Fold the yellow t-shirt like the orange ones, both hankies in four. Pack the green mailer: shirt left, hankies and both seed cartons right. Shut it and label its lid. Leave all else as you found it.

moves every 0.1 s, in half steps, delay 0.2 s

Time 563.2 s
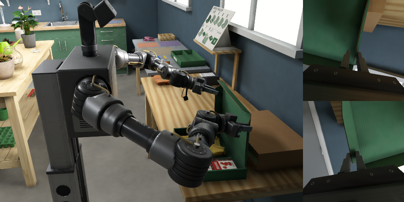C524 R592642498589531533465502594015e521614406 L581642592594532489512499599021e490618666

R495500508502516500500
R495500508502518500500
R495500508500518500500
R495500510502516500500
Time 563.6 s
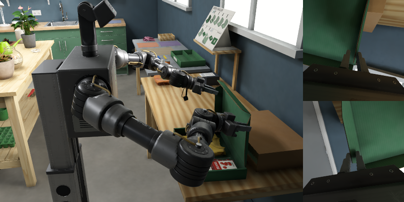C524 R591642498592531523475501597016e523617410 L581642592594532489512499599021e490618665

R493500512502516500500
R493500512500516500500
R493500512500516500500
R493500514502516500500
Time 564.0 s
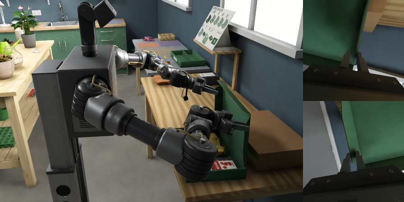C524 R590642499594530513486500599016e526617415 L581642592594532489512499599021e490618665

R493500516502514500504
R493500518500512500500
R495500518500512500500
R495500520500510500500
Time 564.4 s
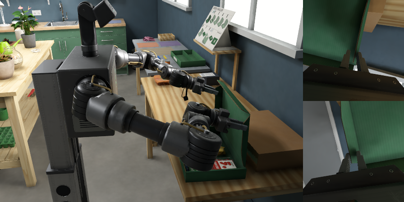C524 R589642501595531501499500600020e531614424 L581642592594532489512499599021e490618665

R495500522502508500500
R497500520502508500500
R499500518500508500503
R499500520500508500500
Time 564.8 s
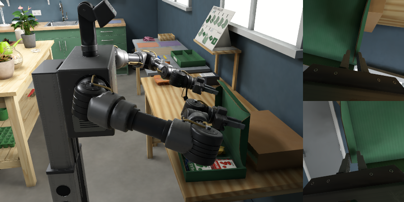C524 R588642504595531494507499600020e534615430 L581642592594532489512499599021e490618666

R499500520500506500500
R501500518500506500500
R501500518502506500500
R501500516502504500500
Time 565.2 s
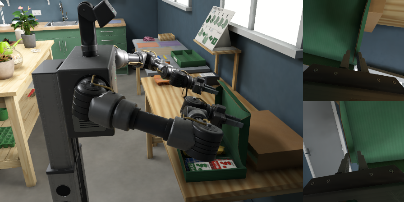C524 R587642506594531489512500599024e535616435 L581642592594531489512499599021e490618665

R501500512500502500500
R501500508
R502500506500500498500
hold
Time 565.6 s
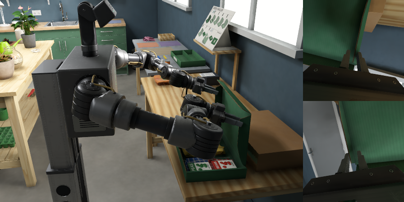C524 R588642508594531485516499599024e536617439 L581642592594531489512499599021e490618665

hold
hold
R500500504500494500500 L498500494500504500500
R498502504500490500500 L496500494500508500510
R496502502500486500500 L494500494502510500500
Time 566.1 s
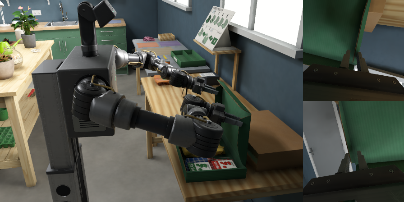C524 R588642509594530485516499599024e536617439 L581642592594531489512499599021e490618666

R496502504500482500500 L494500494502512500503
R494502504498476500500 L494502496502514500500
R492502503498472498500 L492502495502518498500
R490502501498472498500 L490502495502520498500
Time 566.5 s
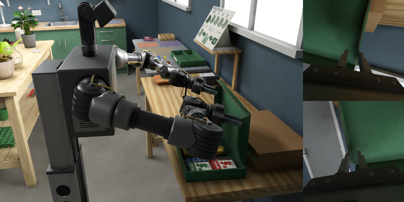C524 R587642509595530495506499600024e535615434 L580642592593532483518498598031e488617668

R488502503498470498503 L488502495502520498500
R484502507498470496500 L486504495502518498500
R482504505498472496500 L484504495504518496500
R488502501498482498500 L488504497502514498500
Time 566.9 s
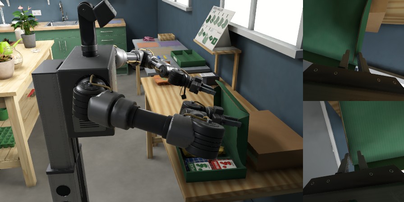C524 R585643509595528513486501599024e535602427 L578642592591531473529496596024e483616671

hold
Re500512498
R500502498
Re502520504 L500502494
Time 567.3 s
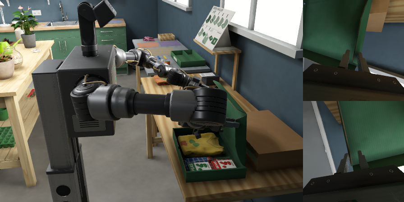C524 R582643509594527522476502597028e536588431 L576643593590530468535495593024e481616672

hold
Re503524508
Re503528510
Re503532510
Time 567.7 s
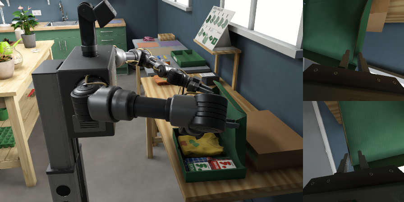C524 R582643508594527522476502597028e537592431 L576643592590530468535495593024e481616672

Re503530512
Re501536510
Re500542506
Re496550502
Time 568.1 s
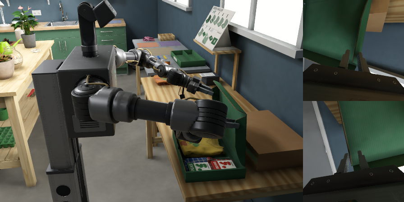C524 R582643508594528522476502597028e537599433 L576643592590530468535495593024e481616672

Re492558499
Re488564497
Re484570495
Re478576493
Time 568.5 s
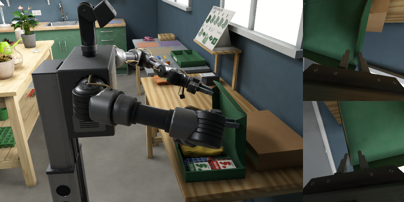C524 R582643509593528522476502597028e535610432 L576643592590530467536495593024e481616672

Re472584492
Re468584496
Re466584498
Re462584501
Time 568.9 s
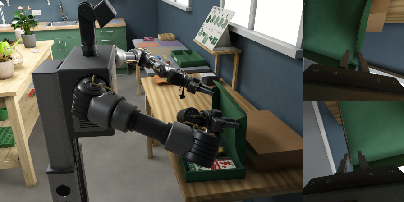C524 R583643509594528522476502597028e532622431 L576643592590530467536495593024e481616672

Re457586507
Re453584513
R498498502498494498500e456558491 L496502496502504500503
R490498501496486496500e464516443 L490504495502510498500
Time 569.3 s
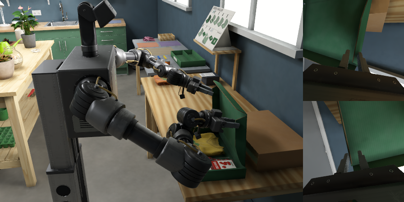C524 R583643509594527522476502597028e522643432 L576643592590530467536495593024e481616672

R482502499496478496500e468486414 L484506495504516496500
R476506498496474494500 L480506495504520494500
R474508498496472494500 L476508494506520494500
R472508500492470495500 L476510498508520495500
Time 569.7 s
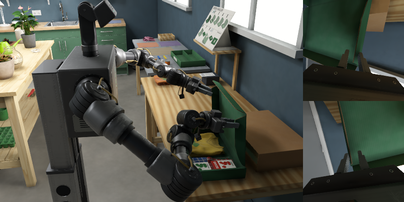C524 R581643508592526530467505594027e515643419 L574643592588529462542492591028e478615674

R472510500490472495500 L474512498508520495500
R472512498488472493500 L474514498509520493500
R472514498488472493500 L474514496511520493500
R474516498488472493500 L474512498511518493500
